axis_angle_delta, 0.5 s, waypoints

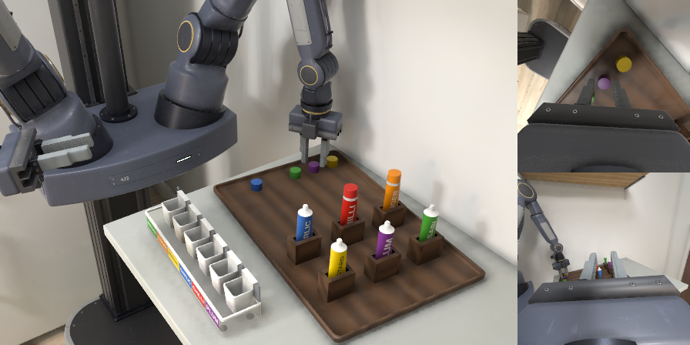R 417 -213 318, 42 90 15, 91 -42 0, 26. L 296 332 38, 0 0 -100, 85 53 0, 34. Base. Camera 1215 -418 782, -70 45 -55, 55 83 -2

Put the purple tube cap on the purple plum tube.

right position: 0.0 0.0 0.0
left position: 0.0 0.0 -1.5; rotation: -0.10 -0.39 -0.91 0.1; gripper: 2.1
base: 0.0 0.0 0.0
